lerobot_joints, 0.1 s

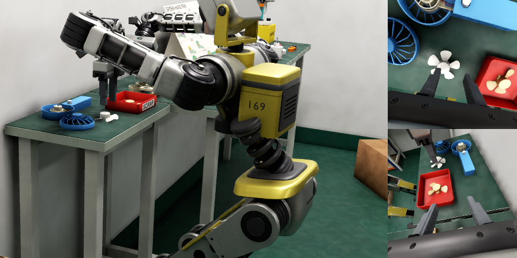R joints 112 49 -117 67 -23 83 -89, 510 -228 909, -10 76 -64, 99 14 1, 60. L joints 112 16 -103 92 -69 83 -100, 427 17 856, 0 -1 -100, 14 -99 1, 46. Torso joints 235. Base. Camera -575 1468 1300, 42 -86 -29, -89 -46 6
{"right_j1.pos": 111.7, "right_j2.pos": 49.1, "right_j3.pos": -117.2, "right_j4.pos": 66.8, "right_j5.pos": -22.9, "right_j6.pos": 82.8, "right_j7.pos": -89.4, "right_grip.pos": 54, "left_j1.pos": 111.6, "left_j2.pos": 16.2, "left_j3.pos": -102.7, "left_j4.pos": 92.0, "left_j5.pos": -69.0, "left_j6.pos": 82.9, "left_j7.pos": -99.8, "left_grip.pos": 42, "t1.pos": 234.6, "forward.pos": 0.0, "left.pos": 0.0, "turn_left.pos": 0.0}

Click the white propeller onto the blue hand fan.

{"right_j1.pos": 111.7, "right_j2.pos": 49.1, "right_j3.pos": -117.2, "right_j4.pos": 66.8, "right_j5.pos": -22.9, "right_j6.pos": 82.8, "right_j7.pos": -89.4, "right_grip.pos": 54, "left_j1.pos": 111.5, "left_j2.pos": 19.4, "left_j3.pos": -103.2, "left_j4.pos": 94.8, "left_j5.pos": -69.7, "left_j6.pos": 82.9, "left_j7.pos": -100.3, "left_grip.pos": 42, "t1.pos": 234.6, "forward.pos": 0.0, "left.pos": 0.0, "turn_left.pos": 0.0}
